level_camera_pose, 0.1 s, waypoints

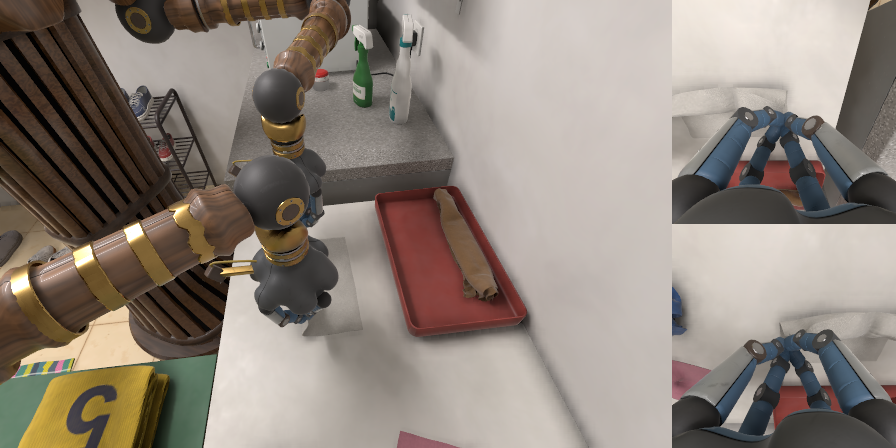R -83 508 257, 0 100 0, 64 0 77, 3, tips 0 -7 180, 13 -1 174, 4 16 175, -3 6 181. L -103 507 489, 0 100 0, -77 0 64, 3, tips 0 9 181, 12 1 176, 2 -14 177, -5 -3 181. Base. Camera 1419, -4 74 68, 100 5 0
R479627314500600500564500577003t500500500i500500500m500500500r500500500 L474627372500600500423500564003t500500500i500500500m500500500r500500500 B500500500

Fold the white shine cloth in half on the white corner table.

R479627315500600500564500577000t500524484i481501487m496478486r534494477 L474627372500600500423500564000t500474483i476499484m498527482r536503476
